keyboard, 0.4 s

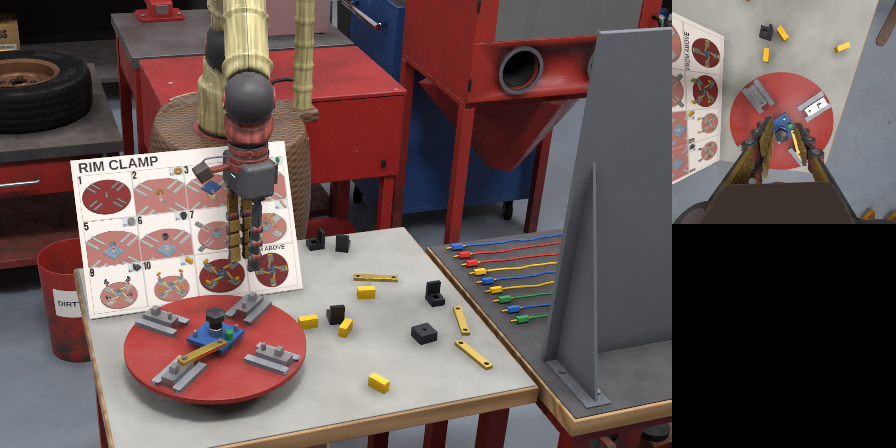R -113 820 1423, -1 100 -2, 53 -1 -85, 32. Base. Camera 1041, 2 47 88, 100 -4 0

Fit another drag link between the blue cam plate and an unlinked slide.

> d65 f26 w79 e9
